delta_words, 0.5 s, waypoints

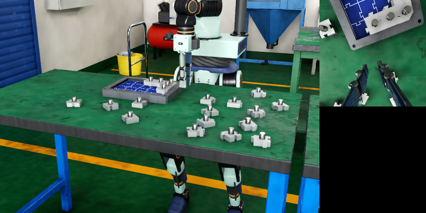R 96 392 1415, 0 100 0, 46 0 89, 28. Base. Camera 480, 0 33 94, 100 0 0

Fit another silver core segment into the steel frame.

R right 0 B534577499
